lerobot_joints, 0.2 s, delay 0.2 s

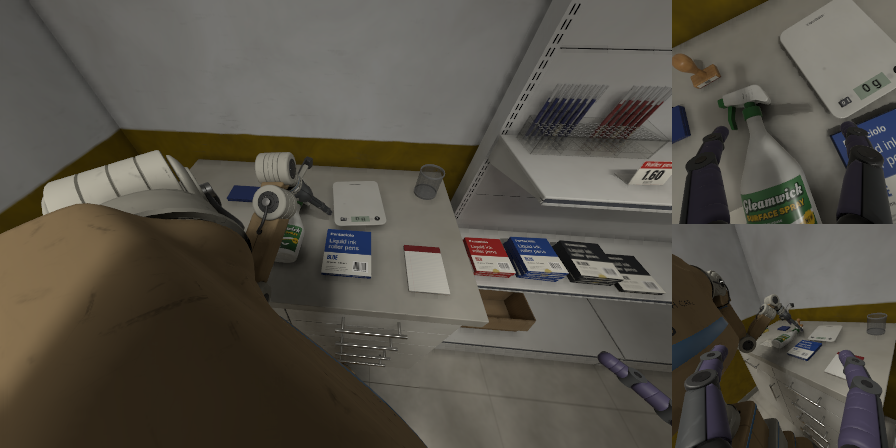R joints 14 43 -5 126 -62 29 162, 285 -105 286, -1 100 -7, 96 -2 -29, 126, tips 0 -74 146, 0 74 147. L joints -1 6 32 129 17 -101 67, 323 511 96, 42 29 -86, 41 -91 -11, 126, tips 0 75 146, 0 -74 147. Torso joints 588. Camera 65 60 585, 42 51 -75, 77 -64 0
{"right_j1.pos": 14.0, "right_j2.pos": 43.1, "right_j3.pos": -5.4, "right_j4.pos": 126.3, "right_j5.pos": -61.7, "right_j6.pos": 28.6, "right_j7.pos": 162.0, "right_grip.pos": 100, "right_thumb_x.pos": 0.0, "right_thumb_y.pos": -74.4, "right_thumb_z.pos": 146.1, "right_index_x.pos": 0.0, "right_index_y.pos": 73.6, "right_index_z.pos": 146.7, "left_j1.pos": -0.7, "left_j2.pos": 5.6, "left_j3.pos": 31.8, "left_j4.pos": 129.4, "left_j5.pos": 16.7, "left_j6.pos": -101.3, "left_j7.pos": 66.7, "left_grip.pos": 100, "left_thumb_x.pos": 0.0, "left_thumb_y.pos": 74.8, "left_thumb_z.pos": 146.0, "left_index_x.pos": 0.0, "left_index_y.pos": -74.0, "left_index_z.pos": 146.6, "t1.pos": 588.4}

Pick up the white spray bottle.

{"right_j1.pos": 14.0, "right_j2.pos": 43.1, "right_j3.pos": -5.4, "right_j4.pos": 126.3, "right_j5.pos": -61.7, "right_j6.pos": 28.6, "right_j7.pos": 162.0, "right_grip.pos": 100, "right_thumb_x.pos": 0.0, "right_thumb_y.pos": -74.4, "right_thumb_z.pos": 146.1, "right_index_x.pos": 0.0, "right_index_y.pos": 73.6, "right_index_z.pos": 146.8, "left_j1.pos": -3.8, "left_j2.pos": 6.0, "left_j3.pos": 36.2, "left_j4.pos": 131.9, "left_j5.pos": 19.5, "left_j6.pos": -108.3, "left_j7.pos": 74.3, "left_grip.pos": 100, "left_thumb_x.pos": 0.0, "left_thumb_y.pos": 74.6, "left_thumb_z.pos": 146.0, "left_index_x.pos": 0.0, "left_index_y.pos": -74.1, "left_index_z.pos": 146.5, "t1.pos": 588.4}
